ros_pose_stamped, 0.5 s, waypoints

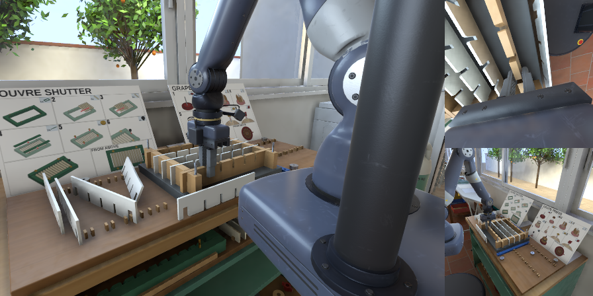R 360 147 80, 0 0 -100, -96 -27 0, 17. Base. Camera -182 360 317, 87 -40 -29, -42 -91 2
pose: {position: {x: 0.3596, y: 0.1472, z: 0.0797}, orientation: {x: -0.797, y: 0.604, z: 0.001, w: 0.000}}
gripper: {position: 0.0168}
base: {forward: 0.0000, left: 0.0000, turn_left: 0.000}

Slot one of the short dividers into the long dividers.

pose: {position: {x: 0.3595, y: 0.1470, z: 0.0874}, orientation: {x: -0.797, y: 0.604, z: 0.000, w: 0.000}}
gripper: {position: 0.0216}
base: {forward: 0.0001, left: 0.0001, turn_left: 0.000}
